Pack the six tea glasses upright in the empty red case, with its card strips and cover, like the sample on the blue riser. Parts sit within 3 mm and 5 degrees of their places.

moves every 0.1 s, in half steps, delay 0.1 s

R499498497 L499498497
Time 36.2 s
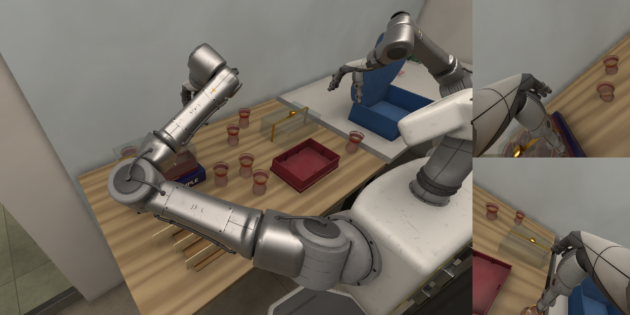C542 R601614467500600500449500586104t509490633i525612635m507613635r489613631e692600452 L473619440500600500551500414104t509510633i525388635m506387635r489387631e451610346

hold
Rr500489501
Rr499455493
Ri501500500r499437468
Rr500446443
Rr501474449
hold
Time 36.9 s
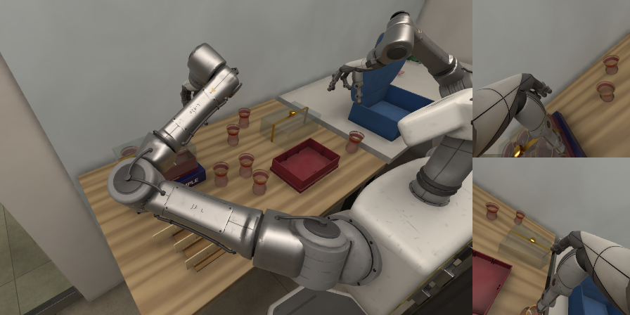C542 R601614467500600500449500586104t509490633i526612635m507613635r488549600e692600452 L473619440500600500551500414104t509510633i525388635m506387635r489387631e451610346

Rr501500492
Rr500500497
B497502506
Rr500500499 B489508521
B479515538
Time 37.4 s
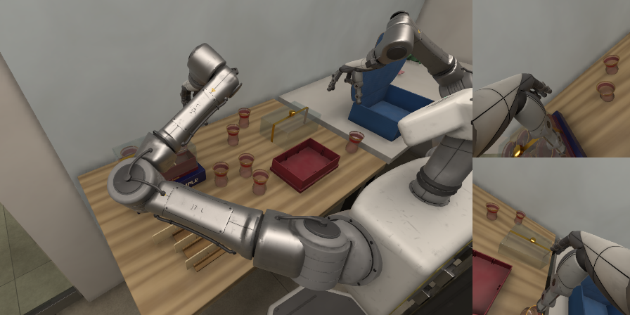C542 R600614467500600500449500586104t509490633i526612635m507613635r489543571e691600452 L472619439500600500551500414104t509510633i525388635m506387635r489387631e451610345

B473520549
B472520551
B476517544
B485511528
hold
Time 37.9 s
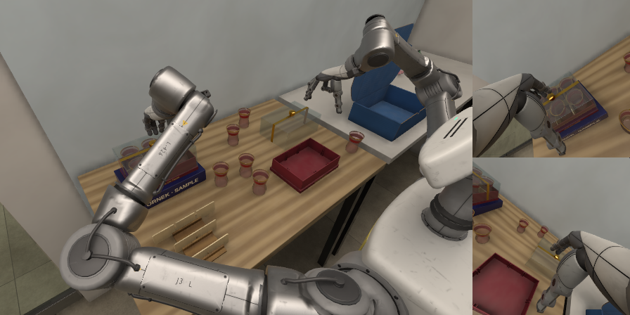C542 R574613446500600500435500576104t509490633i526612635m507613635r489543571e667600449 L453619397500600500565500424104t509510633i525388635m506387635r489387631e448610303

L506502511
hold
hold
hold
hold
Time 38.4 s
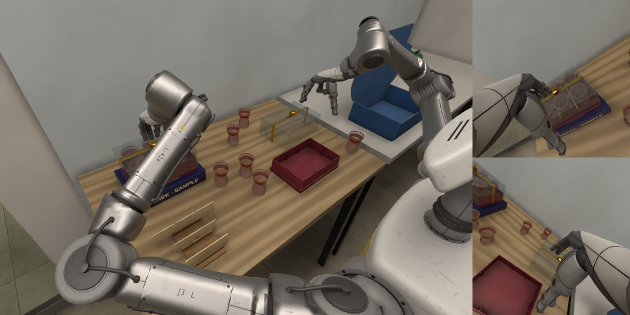C542 R572615447500600499434501575104t509490633i526612635m507613635r489543571e665601448 L452619396500600499566500425104t509510633i525388635m506387635r489387631e449610299

hold
R501500501
hold
hold
Rt501505501i500497501m500497500 L481492471
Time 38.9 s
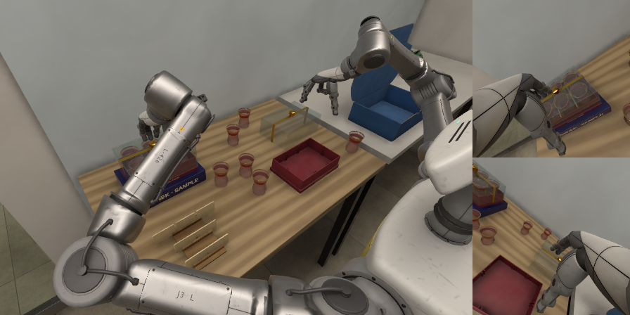C542 R572614446500600500434500575104t509490633i526612635m507613635r489543571e665600448 L452619395500600500566500425104t509510633i525388635m506387635r489387631e448610299

Rt501508501i500493501m500494500 L460488444
Rt502510500i500490500m500491500 L442484424
Rt502510500i500490500m500490500 L437482416
Rt502510500i500491499m500489500 L435482415
Rt502510500i500491500m500489500 L435482415
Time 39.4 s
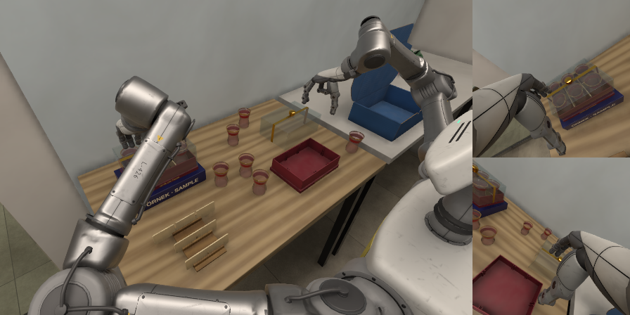C542 R572614446500600500434500575085t510501634i526601636m506604635r489543571e665600448 L441616380500600500566500425104t509510633i525388635m506387635r489387631e447609283

Rt502511500i500490500m500489500 L435480415
Rt502511500i500490500m500489500 L434480413
Rt502510500i500489500m500489500 L434482413
Rt502509500i500489500m500489500 L437482416
Rt501509500i500489500m500489500 L444484426
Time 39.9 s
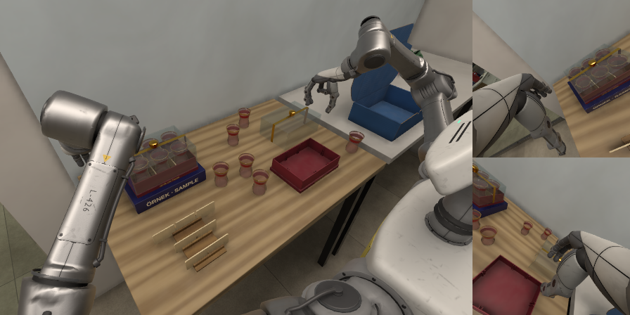C542 R572614446500600500434500575053t513517634i526586636m506586635r489543571e665600448 L422611357500600500566500425104t509510633i525388635m506387635r489387631e450606262

Rt501509500i500489500m500489500 L455486440
Rt501507500i500494500m500495500 L475492465e510486476
Rt500502500i500496500m500496500 L494494489e503492494
Rt500502500 L501496499
Rt500504499i500496499m500496499
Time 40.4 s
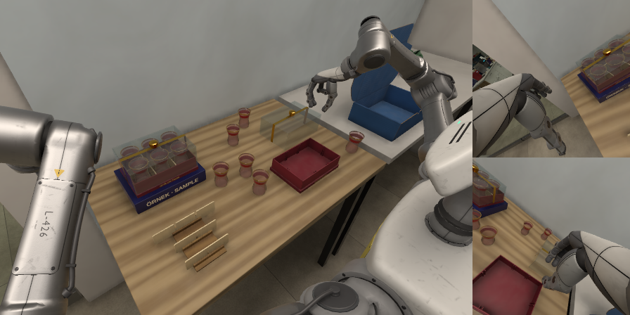C542 R572614446500600500434500575029t515528634i526573636m506573635r489543571e665600448 L412609344500600500566500425104t509510633i525388635m506387635r489387631e453602252

Rt500500501i500499500m500499500
Rt500501500i500499500m500499500
R503498497i500502500m500501500 L504496499
R504498496i500501500
hold
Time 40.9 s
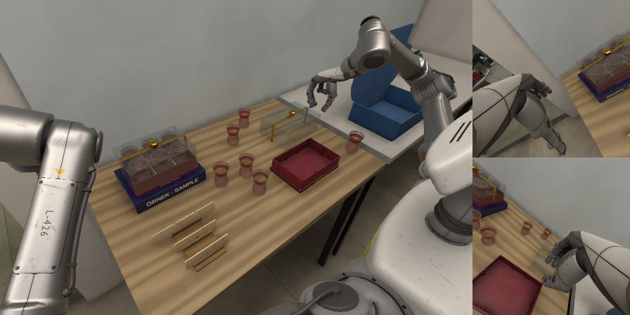C542 R572614446500600500434500575025t515530634i526571635m506571635r489543571e665600448 L412609344500600500566500425104t509510633i525388635m506387635r489387631e453602252

L503498497
R503498500
hold
R499498499
R490498496497500503500
R470496491493498504500
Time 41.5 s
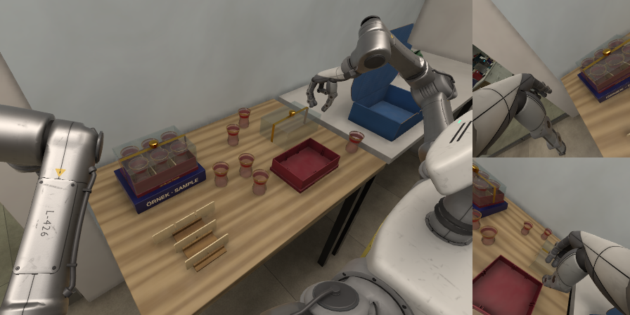C542 R572614446500600500434500575026t515530634i526572635m506572635r489543571e665600448 L413609344500600500566500425104t509510633i525388635m506387635r489387631e453602252

R447496485487494504500e449502518
R425494477483494506500e431494519
R403490465482494507500e410492521
R386488451479492507500e391484517
R370488435479490505500e373476510
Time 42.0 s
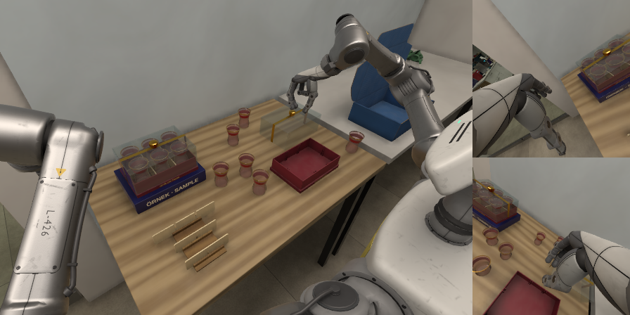C542 R552613439496599485430508571026t515530634i526572635m506572635r489543571e649600453 L413609344500600500566500425104t509510633i525388635m506387635r489387631e453602252

R359486419479490502500e359466499
R353488402483492497500e347452482
R354490386489496495500e341442463
R358494376494498494500e345430441
R368502369501502493500e353422421
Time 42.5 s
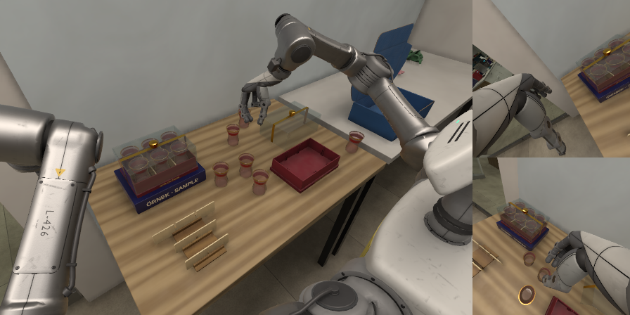C542 R512610413501595469426522564026t515530634i526572635m506572635r489543571e609588450 L412609344500600500566500425104t509510633i525388635m506387635r489387631e453602252

R379508372507504493500e363420403
R392512378513508496500e377424389
R408516391518510498500e395430378
R422516405521510501500e412440375
R434514422523512505500e428450379
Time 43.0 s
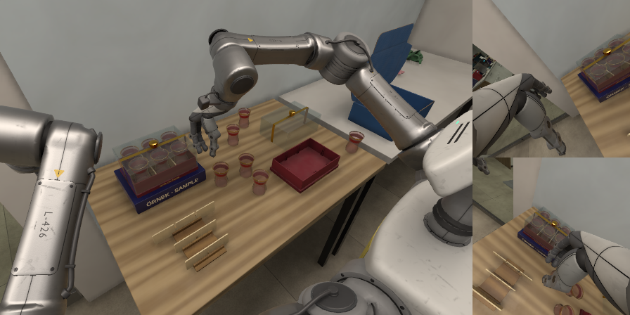C542 R482614381507598480431520570026t515530634i526572635m506572635r489543571e574566422 L412609344500600500566500425104t509510633i525388635m506387635r489387631e453602252

R444510437523512508500e443460389
R457506453520510508500e458472403
R467504465517506508500e469482420
R478500476513504507500e478490442
R490498487507504504500e485496466
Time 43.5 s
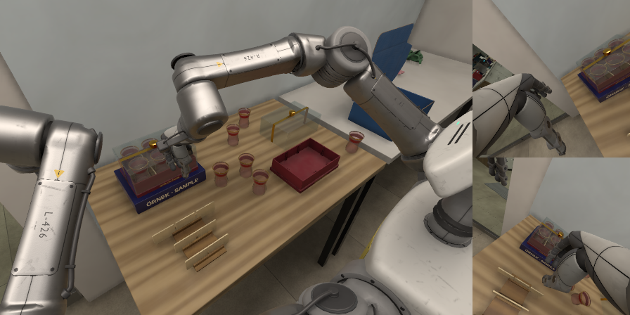C542 R468616367501600498437503578026t515530634i526572635m506572635r489543571e560555394 L412609344500600500566500425104t509510633i525388635m506387635r489387631e453602252

R499498496503502503500
hold
hold
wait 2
R506498500
hold
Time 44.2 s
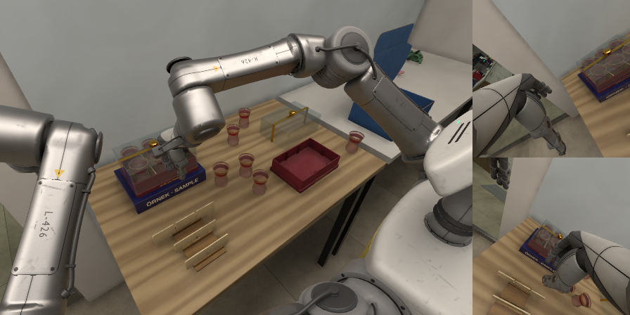C542 R467616366500600500438500579026t515530634i526572635m506572635r489543571e559554390 L412609344500600500566500425104t509510633i525388635m506387635r489387631e453602252

R504498501
hold
hold
R503528500
R503558500
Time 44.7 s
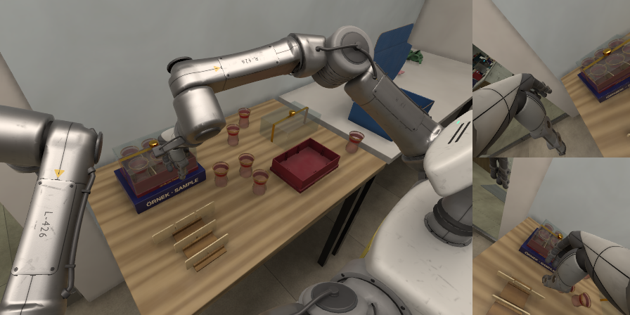C542 R467617367500600500438500579026t515530634i526572635m506572635r489543571e559554390 L412609344500600500566500425104t509510633i525388635m506387635r489387631e453602252

R503574500
R503580500
R503584500
R503582500
R504582499
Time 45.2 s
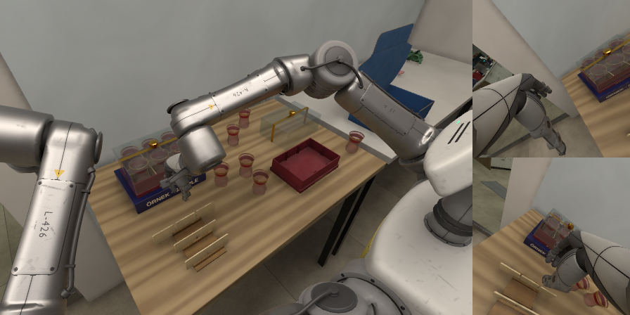C542 R467639367500600500438500579026t515530634i526572635m506572635r489543571e555562392 L412609344500600500566500425104t509510633i525388635m506387635r489387631e453602252

R503580500
R503570500
R503556500
R503530500
hold
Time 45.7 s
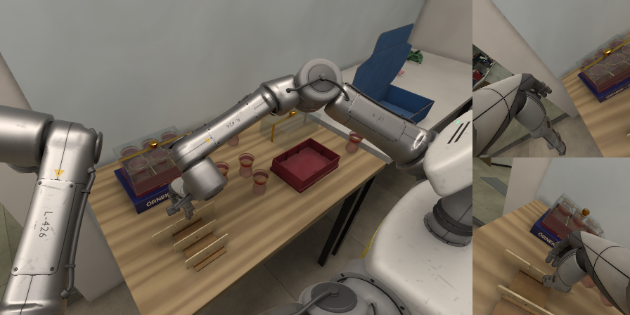C542 R467658367500600500438500579026t515530634i526572635m506572635r489543571e549571392 L412609344500600500566500425104t509510633i525388635m506387635r489387631e453602252

hold
hold
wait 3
R501496501
hold
hold
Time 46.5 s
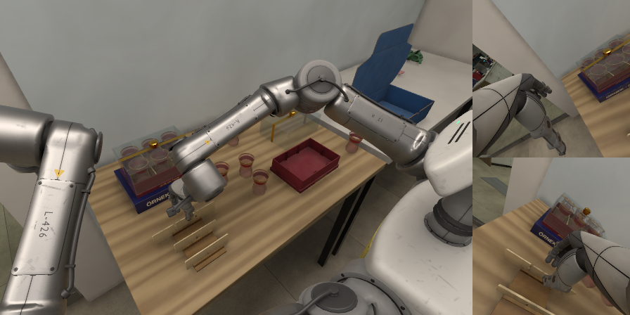C542 R466658367500600500438500579026t515530634i526572635m506572635r489543571e549572392 L412609344500600500566500425104t509510633i525388635m506387635r489387631e453602252

hold
R503518500t500503500i500496500m500497500
R501536499t501504500i500495500m500496500
R501536499i500495500m500496500
R503524500t501503500i500495500m500496500
R504512499t500503500i500495500m500496500
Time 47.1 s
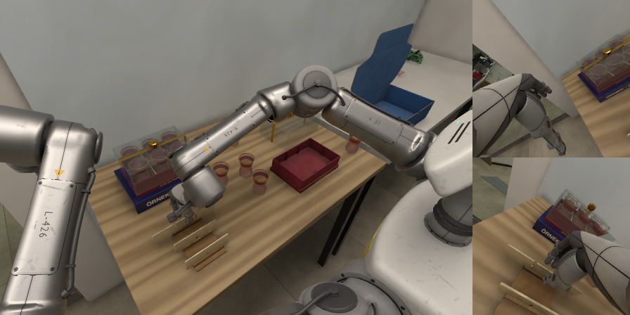C542 R466664367500600500438500579018t516533634i526567636m506568635r489543571e547576392 L412609344500600500566500425104t509510633i525388635m506387635r489387631e453602252

Ri500494500m500496501
Rt500503501i500494500m500496501
Rt500503501i500494500m500495500
Rt501504500i500494499m500494499
Rt501506500i500496500m500494500
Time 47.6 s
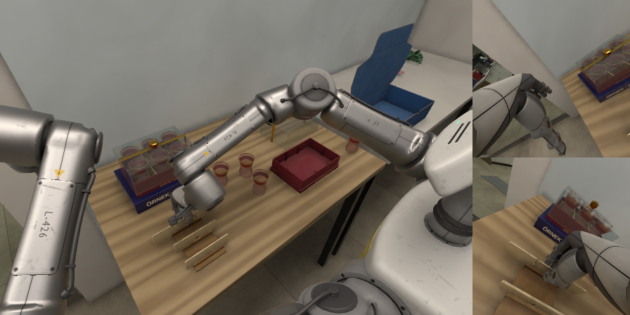C542 R466666366500600500438500579007t516537635i526559636m506562636r489543571e547576392 L412609344500600500566500425104t509510633i525388635m506387635r489387631e453602252

Rt501506500m500495500
Rt500504499i499498499m500500499
R503498500t501509496i498494497m500498497r500501498
Rt501515494i497491496m500494496r500500497
Rt501516493r500500497
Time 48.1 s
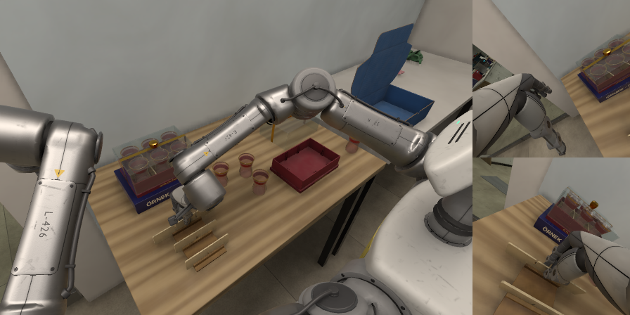C542 R466666367500600500438500579000t517541635i526556636m506558635r489543571e547576392 L412609344500600500566500425104t509510633i525388635m506387635r489387631e453602252

Rt501516494i497490496r500500497
Rt501515494m499494497r500500497
Rt501515495r500500497
R503494500t501515495r500501497
R503478500t501515494r500501497
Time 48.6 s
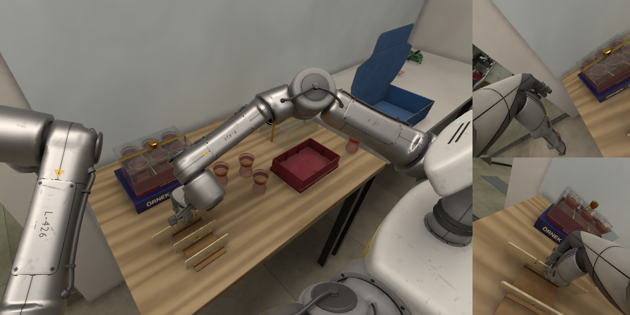C542 R466666367500600500438500579000t517542634i525556635m506557634r489543566e547576392 L412609344500600500566500425104t509510633i525388635m506387635r489387631e453602252

R503458500t501516494r500501497
R507436501t501516494r500501497
R514420505t500515494
R531414519t500515494r500501498
R554424533501500499500t500515494r500502499e550442532
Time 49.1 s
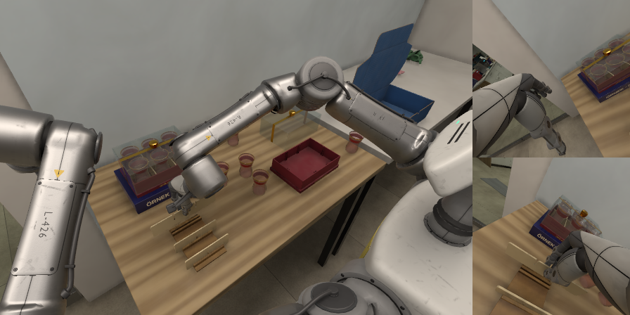C542 R467653367500600500438500579000t517542634i525556635m506556634r489545561e551569393 L412609344500600500566500425104t509510633i525388635m506387635r489387631e453602252

R573444546503498500500t500515495m500495498
R584470554t500515495r500501500
R590486560500500500500t500515495
R593494559t500515494
R593496560501500499500t500515494
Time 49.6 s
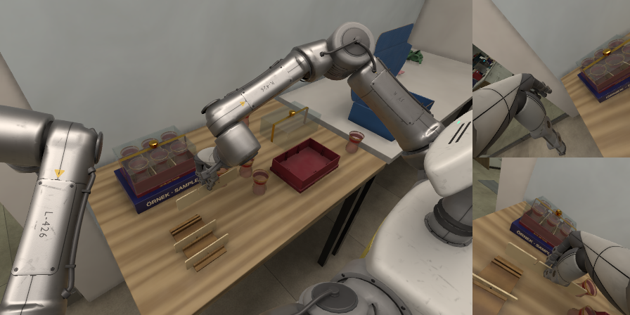C542 R486640380498600501437498578000t517542634i525556635m507557635r489547560e568555406 L413609344500600500566500425104t509510633i525388635m506387635r489387631e453602252

R591496558503500500500t500515494
R591496558t500515494e578482546
R593496560t499515494e583484544
R594496558501500499500t499515495
R593496559t499515495
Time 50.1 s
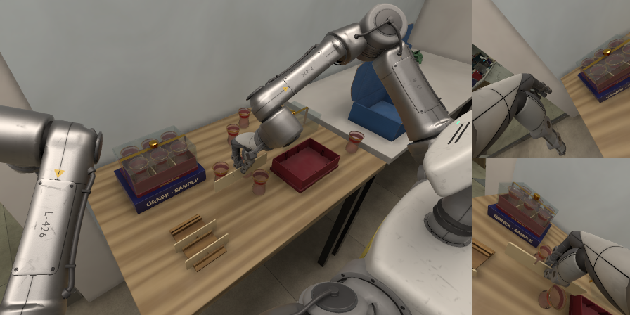C542 R510639396497600502437497578000t517542634i525556635m507557635r489547560e591549421 L412609344500600500566500425104t509510633i525388635m506387635r489387631e453602252

R593496560501502499500t499515495
R591496558t499515494
R591496558503500500500t499515494e607508531
R593496559t499515494e615512525
R591494558t499515495e619520521
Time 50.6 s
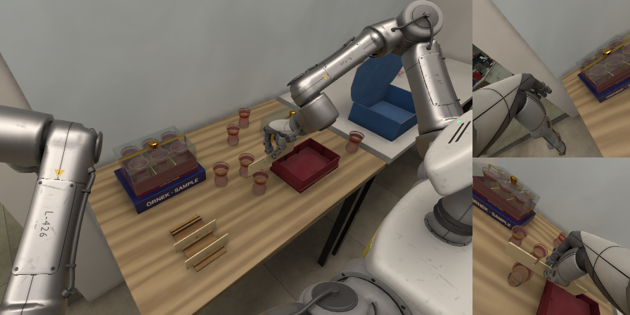C542 R535638412497600503437495578000t517542634i525556635m507557635r489547560e619550432 L412609344500600500566500425104t509510633i525388635m506387635r489387631e453602252

R591496558501500499500t499515495e620528517
R591498558t499515495e625534510
R590502557501500501500t498515494e624542501
R583522553t498515494
R571542544t498515494
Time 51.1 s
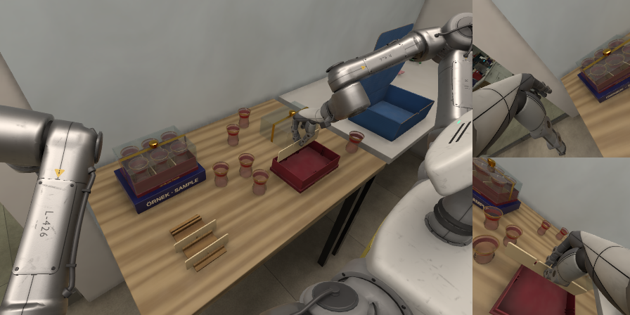C542 R559638428496600504437494578000t517542634i525556635m507557635r489547560e655558435 L412609344500600500566500425104t509510633i525388635m506387635r489387631e453602252

R546552528t498515495
R520548511t498515495
R504528501t498515495
Rt498515495
Rt498515494
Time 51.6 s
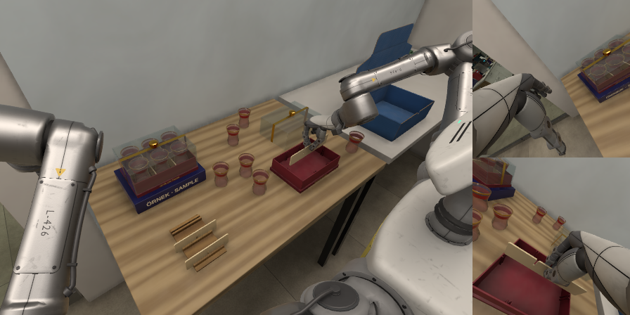C542 R570649435496600505437494578000t517542634i525556635m507557635r489547560e666567436 L412609344500600500566500425104t509510633i525388635m506387635r489387631e453602252

R504498499t498515494
Rt498515494
R501504501500502500500t497515495
R500508500499504501500t497515495
R501510499t497515495
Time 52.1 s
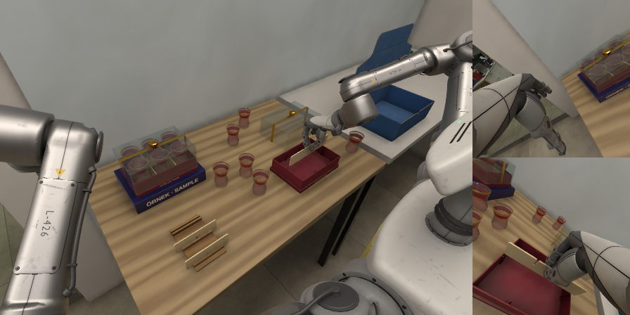C542 R570650435496600505438494578000t517542634i525556635m507557635r489547560e666567436 L413609344500600500566500425104t509510633i525388635m506387635r489387631e453602252

R503510500501500501500t497515495
R503512500t497515495
R501516499t497515495
R501524499t497515494e479498507
R501526499t497515494e479500507
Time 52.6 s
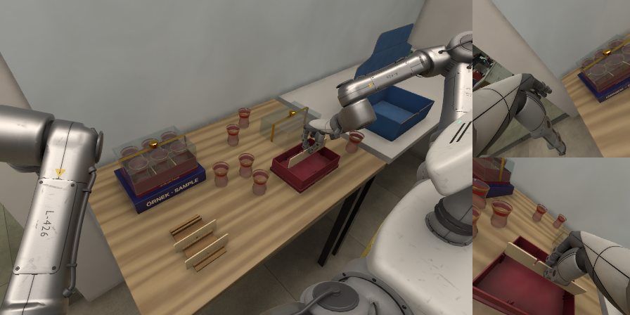C542 R570653435495600505439493579000t517542634i525556635m507557635r489547560e664568438 L413609344500600500566500425104t509510633i525388635m506387635r489387631e453602252

R503516497t497515494
Rt497514495
R503500500t497514495
Rt496514495
Rt496515495
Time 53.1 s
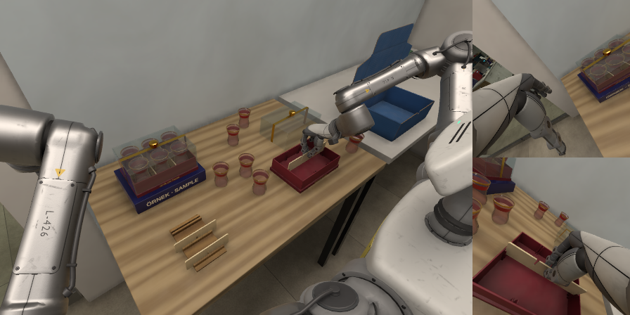C542 R570657435495600505438493579000t517542634i525556635m507557635r489547560e661568439 L413609344500600500566500425104t509510633i525388635m506387635r489387631e453603252

Rt496515495
Rt496515495
R501500499t496515494
Rt496515494m500495498
Rt496515494
Rt496514495
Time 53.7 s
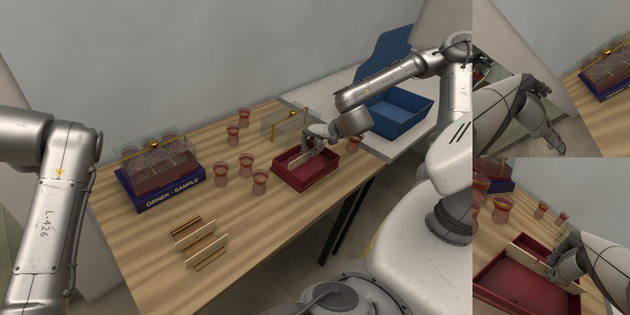C542 R570658435495600505438493579000t517542634i525556635m507557635r489547560e661568439 L413609344500600500566500425104t509510633i525388635m506387635r489387631e453603252

Rt496514495
R503508500t498507498i499495499m499498499
R503524500t500501500i500501500m499500500
R501530499t500499500m500501500
R501524499
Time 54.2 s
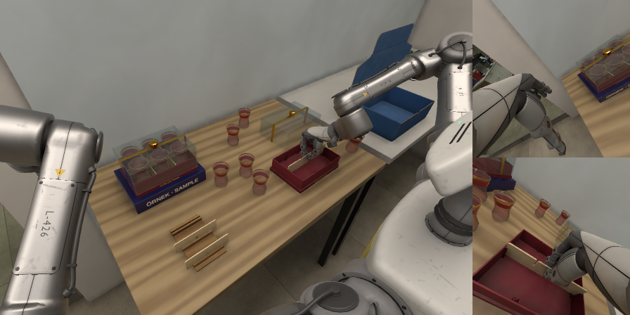C542 R570661435495600505438493578000t517540634i525557636m506557635r489547560e660569440 L413609344500600500566500425104t509510633i525388635m506387635r489387631e453603252

R503514497i500501500m501501500
R503506497t500499500i500501500m500502500
Rt499495500i500505500m500505500
Rt499494500i500508500m500507500r500498505
Rt499496500i500507500r500499505
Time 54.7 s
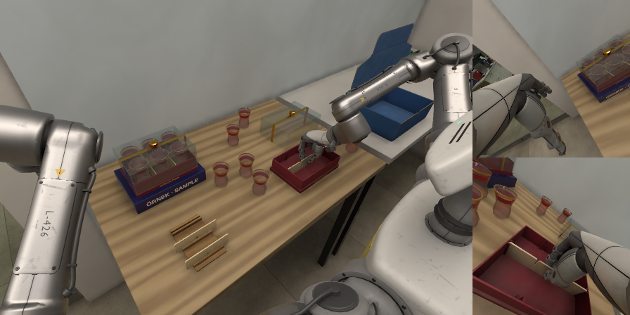C542 R570664435495600505438493579007t516537634i525560636m507561635r489547560e657571441 L413609344500600500566500425104t509510633i525388635m506387635r489387631e453603252

Rt500499500r500499506
R503498500t500501500r500499506
hold
Rr500498504
hold
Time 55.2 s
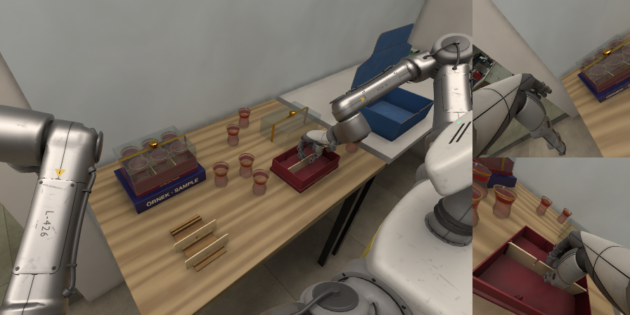C542 R570664435495600505438493579014t516535634i525566636m507566635r489544569e658571441 L413609344500600500566500425104t509510633i525388635m506387635r489387631e453603252

hold
R501476499t499497500i500503500m500503500
R500450497t499494500i500506500m500506500
R491432489
R478424479e491462483
R456434462499500499500e449452489
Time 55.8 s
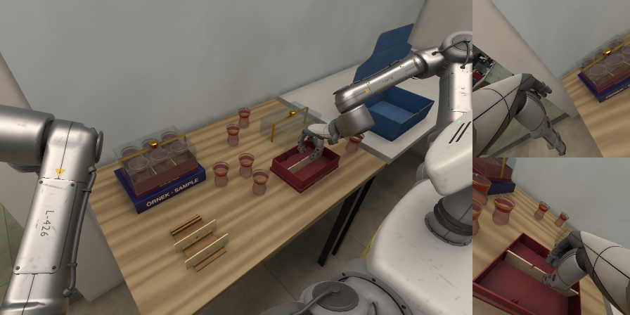C542 R569655434495600505439493579024t515531634i525571636m507571635r489543571e661568438 L413609344500600500566500425104t509510633i525388635m506387635r489387631e453603252

R437452444e409450496
R426474436499500499500e383454497
R421490432499500499500e368460495
R423498430e365470489
R423500430e371478481
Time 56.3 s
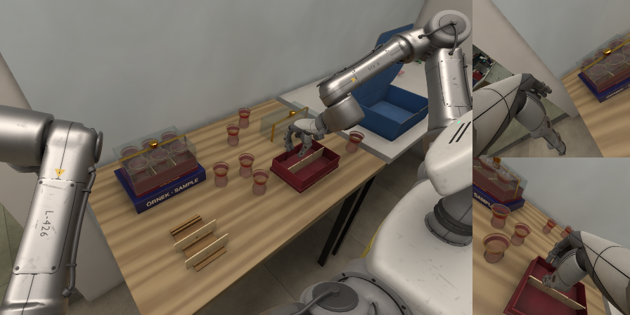C542 R551644420497600504439495579026t515530634i525572636m507572635r489543571e636555436 L412609344500600500566500425104t509510633i525388635m506387635r489387631e453603252

R424500432497500500500e378484473
R424500432e386490468
R423500433e391496463
R421500432499498499500e396502458
R423500430e403504453
